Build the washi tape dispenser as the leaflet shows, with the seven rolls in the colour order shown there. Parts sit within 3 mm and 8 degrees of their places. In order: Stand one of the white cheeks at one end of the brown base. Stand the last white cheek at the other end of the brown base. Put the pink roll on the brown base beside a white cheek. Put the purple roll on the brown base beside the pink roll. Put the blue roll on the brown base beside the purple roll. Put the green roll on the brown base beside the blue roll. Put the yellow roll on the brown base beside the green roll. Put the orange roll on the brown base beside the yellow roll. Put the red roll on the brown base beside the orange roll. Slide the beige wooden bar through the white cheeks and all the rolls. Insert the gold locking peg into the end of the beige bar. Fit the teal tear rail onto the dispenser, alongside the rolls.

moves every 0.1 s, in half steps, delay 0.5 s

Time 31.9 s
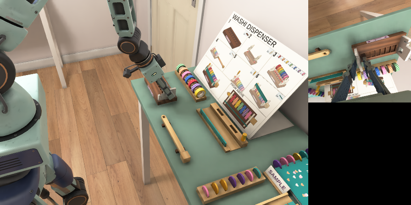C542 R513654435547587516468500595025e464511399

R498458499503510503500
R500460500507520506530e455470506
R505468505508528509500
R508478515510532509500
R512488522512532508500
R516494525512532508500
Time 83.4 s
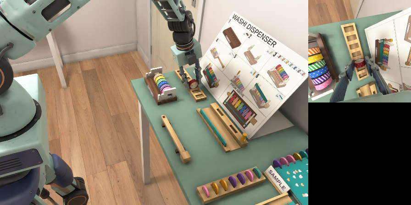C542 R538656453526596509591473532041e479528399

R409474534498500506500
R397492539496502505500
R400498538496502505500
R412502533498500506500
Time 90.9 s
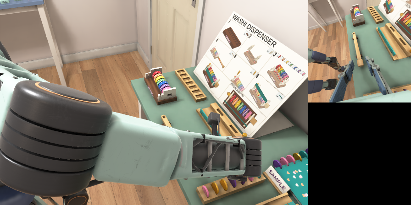C542 R524651362478576561594500533045e474547290

R500522500
R500512500
hold
hold
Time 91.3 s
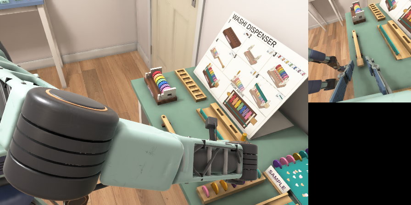C542 R524657362478576561594500534045e476551291

R500500500500500500460
R500500500500500500460
R500500500500500500460
R500500500500500500464
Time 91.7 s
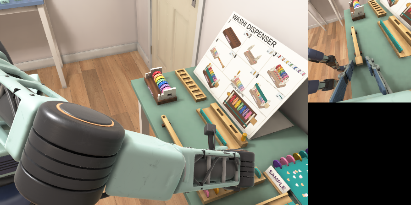C542 R524661362478576561594500534045e477554290

hold
hold
hold
hold
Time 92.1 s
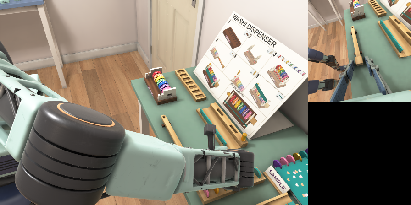C542 R524662362478576561594500534030e477554290

R500486500
R502470501
R506458510
R510454524500502500500
R520468547
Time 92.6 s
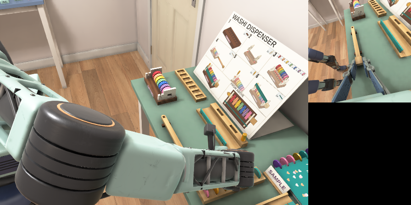C542 R524662362478576561594500534023e477554290

R528486564e531504532
R527498566
R522500554
R518500540
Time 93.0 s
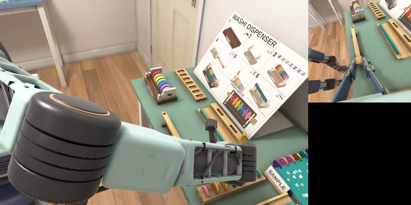C542 R524655364478576561594500533023e476548291

R513500527
R506500514
hold
hold
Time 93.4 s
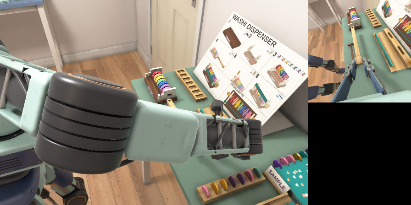C542 R530652377478576561594501533023e483549299

hold
R499512502
R499524504
R497526512
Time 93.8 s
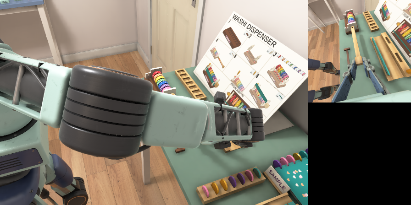C542 R532652382479576561594500533023e485549301

R494520515
R492512521
R491504524
R490500526
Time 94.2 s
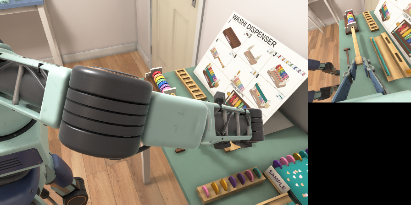C542 R532653382479576561594500533023e485550301

R490500528e505504505
R488500534
R485500544
R480500555
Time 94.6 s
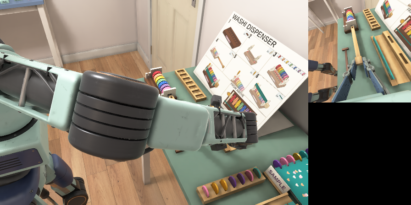C542 R531657385479576561594500533023e487552303

R478500562
R478498564
R478498564
R479500560502500501500e513502527
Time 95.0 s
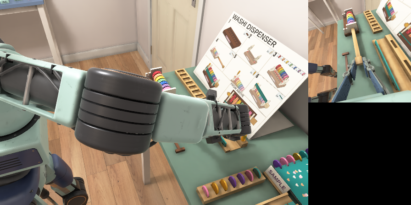C542 R528657393479576561594500533023e489552306

R481500551e512504524
R485498537e509502519
R490498526
R496500515
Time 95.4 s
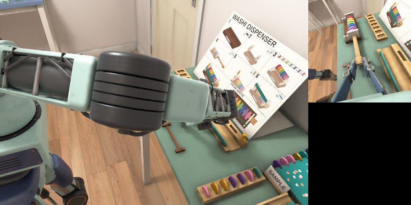C542 R524657404479577561594500533023e491550312

hold
hold
hold
hold
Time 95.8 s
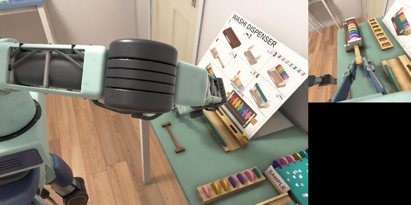C542 R520657416479576561594500533023e494550318

R498500508
R495498517
R493500525
R490500526
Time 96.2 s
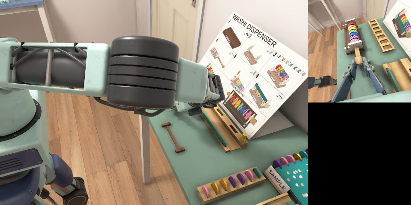C542 R520657418479576561594500533023e495550319

R490500526
R491498524
R492498521
R494500515
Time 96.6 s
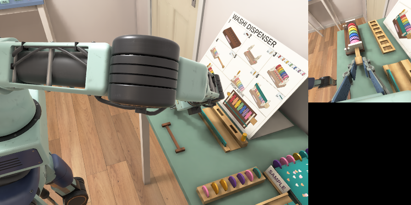C542 R519657420479576561594500533023e495549321

R497500512
R497500510
R498500508
hold
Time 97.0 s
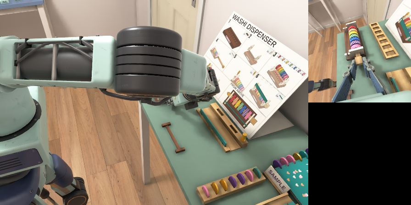C542 R517657425479576561594500533023e496549324

hold
hold
hold
R500500500500500500510
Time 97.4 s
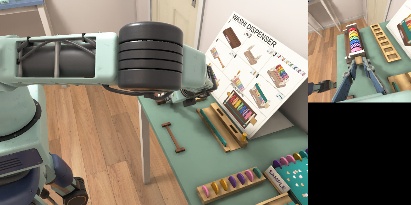C542 R516657428479576561594500533023e497549326

R500500500500500500509
hold
hold
hold
